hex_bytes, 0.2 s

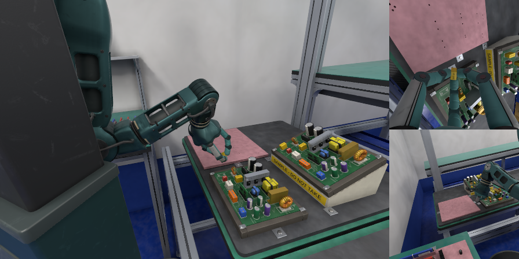R 75 326 524, 50 85 15, 75 -34 -57, 10, tips 0 -15 152, 11 7 152, -11 6 151. Base. Camera 334, -3 40 92, 100 6 0

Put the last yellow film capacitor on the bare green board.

74B8597D28295C7C86FFF800800800800800800800800800800800800
